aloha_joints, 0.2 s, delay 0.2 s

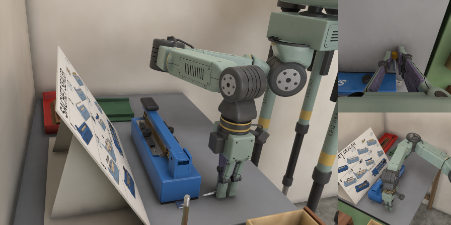R joints 33 95 -82 123 -81 94 -79, 576 193 780, 0 0 -100, 17 99 0, 14. Torso joints 539. Base. Camera 986 619 1201, -47 -79 -40, -87 48 7
[0.574, 1.658, -1.425, 2.147, -1.420, 1.647, -1.386, 0.12, 0.539, 0.000, 0.000, 0.000]

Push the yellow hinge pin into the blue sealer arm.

[0.574, 1.663, -1.416, 2.145, -1.411, 1.651, -1.386, 0.07, 0.539, 0.000, 0.000, 0.000]
